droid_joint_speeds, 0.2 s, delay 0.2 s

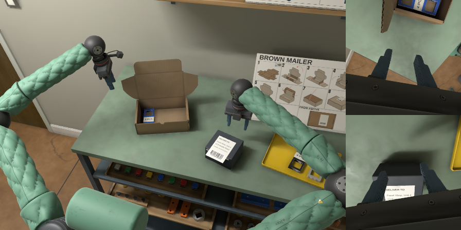R joints 128 49 -114 104 115 -89 55, 736 -259 1052, 0 0 -100, -7 -100 0, 62. L joints 126 54 -101 96 117 -99 -26, 745 332 1162, 3 -14 -99, -94 -34 2, 42. Torso joints 477. Base. Camera -196 -347 2100, 64 26 -73, 31 -95 -7

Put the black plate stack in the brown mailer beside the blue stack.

[0.10, 0.32, -0.10, -0.04, -0.11, -0.11, -0.12, 0.41, 0.00, 0.00, 0.00, -0.01, 0.00, -0.01, 0.00, 0.61, -0.006, 0.000, 0.000, 0.00]
